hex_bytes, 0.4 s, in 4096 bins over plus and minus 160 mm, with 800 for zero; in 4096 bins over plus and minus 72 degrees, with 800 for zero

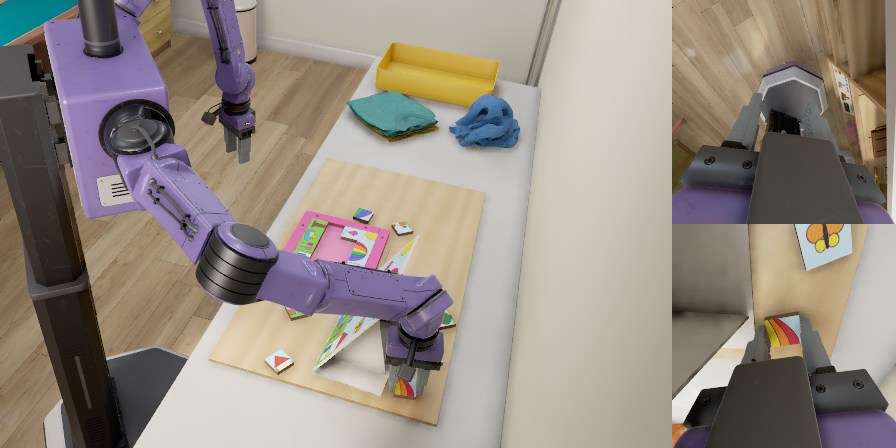R 194 953 756, 0 100 0, 99 0 -10, 38. L -188 913 1433, 0 100 0, 62 0 -78, 51. Base. Camera 1781, 4 62 78, 100 -7 0

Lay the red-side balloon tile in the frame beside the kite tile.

8E1892740800800800B6980080080080080080074D800800800
